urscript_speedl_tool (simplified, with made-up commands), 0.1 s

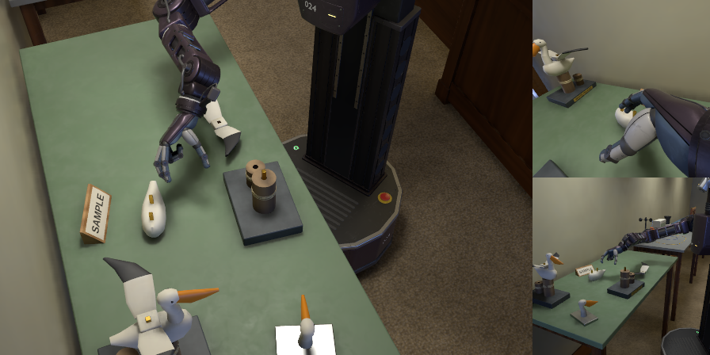R -164 951 821, 30 72 -62, -90 0 -44, 72, tips 12 -3 104, 19 81 106, 5 82 105, -8 34 55, -18 33 50. Base. Camera 1875, 0 76 64, 100 0 0

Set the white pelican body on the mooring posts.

speedl(in_tool([-0.068, 0.148, 0.002, -0.46, -0.08, 0.49]), a=5)
rq_move(25)
set_thumb([-0.001, -0.011, 0.000])
set_index([0.000, 0.000, 0.000])
set_middle([0.000, 0.000, 0.000])
set_ring([0.000, 0.000, 0.000])
set_little([0.000, 0.000, 0.000])
set_base([0.000, 0.000, 0.00])
